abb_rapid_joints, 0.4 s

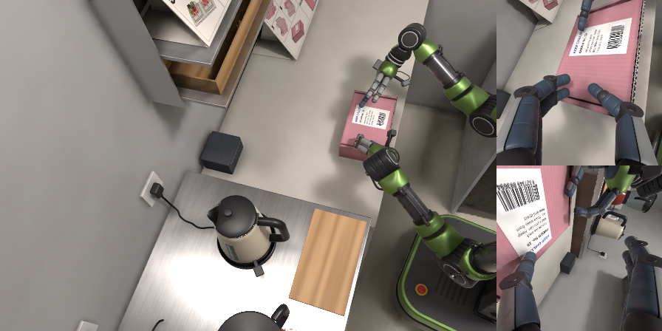R joints 19 16 101 36 -103 -97, 573 -187 156, 18 94 -30, -29 34 89, 126, tips 0 -75 145, 12 74 147, -12 74 147. L joints -23 5 111 37 -98 29, 524 -72 98, 62 -53 -57, -78 -35 -53, 26, tips 0 22 145, 12 -22 147, -12 -21 146. Torso joints 575. Base. Camera 345 642 1386, 34 -33 -88, -87 -48 -16
T_ROB_R: MoveAbsJ [19.1,15.7,100.7,36.4,-103.4,-97.4], vmax, fine, tool0;
T_ROB_R: g_MoveTo 126.1;
T_ROB_R: Set_thumb [0.0,-75.4,145.0];
T_ROB_R: Set_index [11.5,73.9,146.7];
T_ROB_R: Set_middle [-11.5,73.9,146.8];
T_ROB_L: MoveAbsJ [-22.5,4.6,111.3,36.6,-98.1,28.7], vmax, fine, tool0;
T_ROB_L: g_MoveTo 26.1;
T_ROB_L: Set_thumb [0.0,21.8,145.4];
T_ROB_L: Set_index [11.5,-21.5,146.7];
T_ROB_L: Set_middle [-11.5,-21.4,146.5];
Set_torso [574.6];
Set_base [0.0,0.0,0.0];

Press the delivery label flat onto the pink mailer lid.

T_ROB_R: MoveAbsJ [21.1,18.6,102.7,39.2,-108.4,-95.3], vmax, fine, tool0;
T_ROB_R: Set_thumb [0.0,-98.4,131.1];
T_ROB_R: Set_index [11.5,73.8,146.8];
T_ROB_R: Set_middle [-11.5,73.8,146.9];
T_ROB_L: MoveAbsJ [-22.9,4.7,111.2,36.1,-98.7,29.3], vmax, fine, tool0;
T_ROB_L: g_MoveTo 97.0;
T_ROB_L: Set_thumb [0.0,71.8,140.0];
T_ROB_L: Set_index [11.5,-42.5,146.7];
T_ROB_L: Set_middle [-11.5,-43.4,146.5];
Set_torso [573.5];
Set_base [0.5,0.2,0.1];
